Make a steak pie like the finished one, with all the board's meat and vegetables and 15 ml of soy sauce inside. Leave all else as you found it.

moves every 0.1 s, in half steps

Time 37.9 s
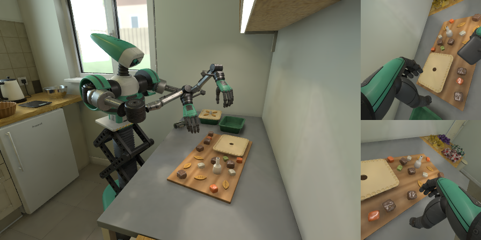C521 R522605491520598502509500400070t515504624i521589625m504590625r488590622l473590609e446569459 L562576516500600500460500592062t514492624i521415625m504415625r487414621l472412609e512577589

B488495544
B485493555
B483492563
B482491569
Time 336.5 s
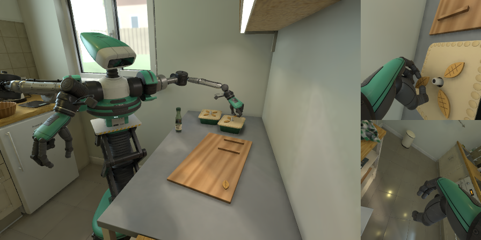C521 R407579371500600500450500414040t515520624i524574625m506574625r490540566l478539559e338532419 L603613559526596513455500589009t517471607i518438608m507456565r490458558l478459553e502551597

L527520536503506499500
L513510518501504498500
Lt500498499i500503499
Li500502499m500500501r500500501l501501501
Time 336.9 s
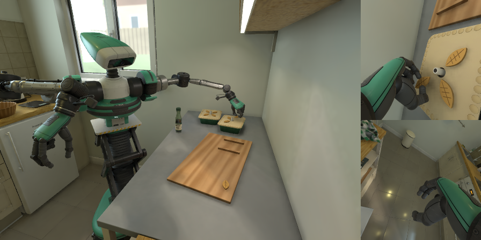C521 R407579371500600500450500414040t515520624i524574625m506574625r490540566l478539559e338532419 L605615562527596512458500591009t517471607i518438607m507456565r490458558l478459553e505553595

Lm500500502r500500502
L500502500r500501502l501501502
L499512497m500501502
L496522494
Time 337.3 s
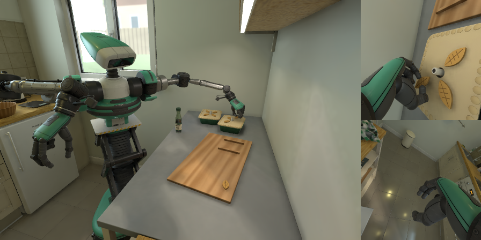C521 R407579371500600500450500414040t515520624i524574625m506574625r490540566l478539559e338532419 L605617562527595512457500591009t517471607i518437607m507456567r490459560l479460554e505553595

L496524494
L499518497t500499499
L500510500i500501500
Lt500501500i500499500
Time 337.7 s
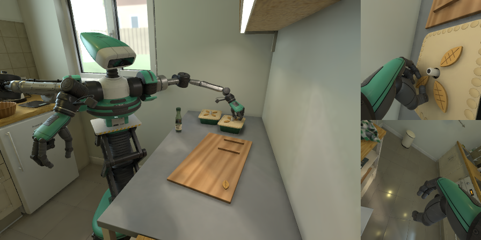C521 R407579371500600500450500414040t515520624i524574625m506574625r490540566l478539559e338532419 L605620561527595512457500591009t517470607i518436608m507457568r490459560l479460554e505554594

Lt500502501
Lt500503501i500498500
Lt500504501i500498500
Lt499506501i499494500m500500501r500500501l500500501
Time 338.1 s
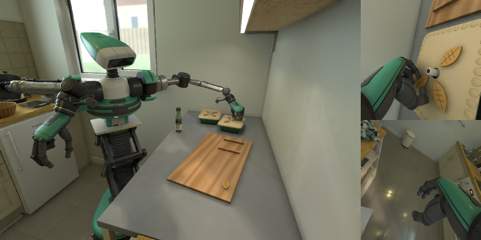C521 R407579371500600500450500414040t515520624i524574625m506574625r490540566l478539559e338532419 L605620561527596513458500591014t517474608i518434608m507457568r490459560l479460554e505554594

Lt499505499i499494499m500500503r500500502l500500502
Li499495500m500500505r500500503l500501504
Lt500501499m500500505r500500503
hold
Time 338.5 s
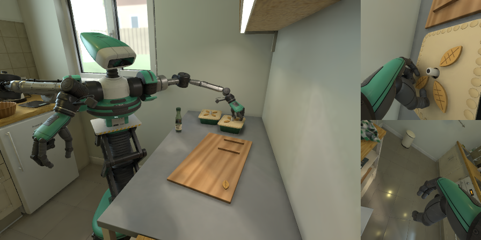C521 R407579371500600500450500414040t515520624i524574625m506574625r490540566l478539559e338532419 L605620561527595513458500591020t516478607i517429608m507457573r490459563l479461558e505554594

Lr500500502l500500502
hold
Lm500500501r500500502
Lr500501501
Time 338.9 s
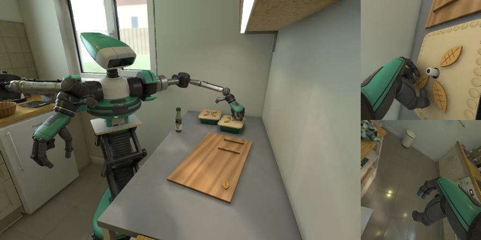C521 R407579371500600500450500414040t515520624i524574625m506574625r490540566l478539559e338532419 L605620561527595512458500591021t517478607i517429608m506457574r490459565l479461560e505554594

L500496500
L500476500
L499458497t500501500i500498500
L492456480499496502500
